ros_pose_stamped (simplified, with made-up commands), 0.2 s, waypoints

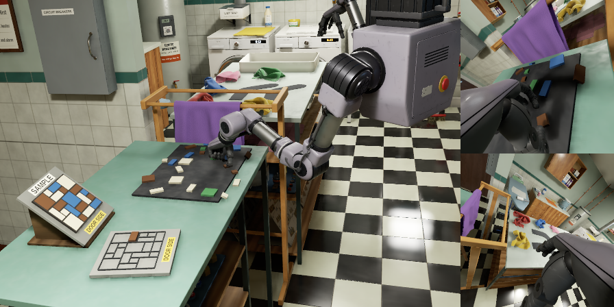R 611 -426 402, 0 0 -100, 100 0 0, 96, tips 15 -12 123, 26 105 124, 5 106 125, -16 106 122, -40 102 103. L 599 218 19, 1 1 -100, -98 19 -1, 19, tips 15 -23 109, 23 -69 110, 5 -43 74, -11 -40 66, -27 -38 60. Base. Camera -742 1270 783, 72 -58 -39, -65 -76 -7
right_pose: {position: {x: 0.6110, y: -0.4260, z: 0.4018}, orientation: {x: 0.707, y: 0.707, z: 0.001, w: 0.001}}
right_gripper: {position: 0.0960}
right_thumb: {thumb_x: 0.0150, thumb_y: -0.0120, thumb_z: 0.1231}
right_index: {index_x: 0.0259, index_y: 0.1054, index_z: 0.1244}
right_middle: {middle_x: 0.0050, middle_y: 0.1063, middle_z: 0.1253}
right_ring: {ring_x: -0.0161, ring_y: 0.1062, ring_z: 0.1217}
right_little: {little_x: -0.0397, little_y: 0.1020, little_z: 0.1032}
left_pose: {position: {x: 0.5989, y: 0.2177, z: 0.0192}, orientation: {x: -0.638, y: 0.770, z: 0.001, w: 0.007}}
left_gripper: {position: 0.0187}
left_thumb: {thumb_x: 0.0155, thumb_y: -0.0227, thumb_z: 0.1086}
left_index: {index_x: 0.0229, index_y: -0.0695, index_z: 0.1099}
left_middle: {middle_x: 0.0050, middle_y: -0.0432, middle_z: 0.0738}
left_ring: {ring_x: -0.0113, ring_y: -0.0401, ring_z: 0.0659}
left_little: {little_x: -0.0270, little_y: -0.0375, little_z: 0.0596}
base: {forward: 0.0000, left: 0.0000, turn_left: 0.000}

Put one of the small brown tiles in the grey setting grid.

right_pose: {position: {x: 0.6111, y: -0.4259, z: 0.4018}, orientation: {x: 0.707, y: 0.707, z: 0.001, w: 0.000}}
left_pose: {position: {x: 0.5989, y: 0.2177, z: 0.0102}, orientation: {x: -0.638, y: 0.770, z: 0.001, w: 0.007}}
left_gripper: {position: 0.0140}
left_thumb: {thumb_x: 0.0154, thumb_y: -0.0249, thumb_z: 0.1086}
left_index: {index_x: 0.0229, index_y: -0.0645, index_z: 0.1099}
left_middle: {middle_x: 0.0050, middle_y: -0.0432, middle_z: 0.0739}
left_ring: {ring_x: -0.0115, ring_y: -0.0406, ring_z: 0.0658}
left_little: {little_x: -0.0273, little_y: -0.0374, little_z: 0.0597}
